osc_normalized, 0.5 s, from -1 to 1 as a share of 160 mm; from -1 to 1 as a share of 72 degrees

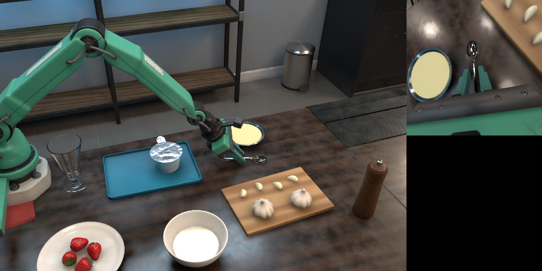R 640 -103 18, 61 -10 -79, -29 -95 -10, 20. Camera 248 -956 803, 24 76 -60, 95 -31 -1

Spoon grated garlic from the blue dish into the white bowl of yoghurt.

[0.000, 0.000, 0.000, 0.000, 0.000, 0.000, 1.00]
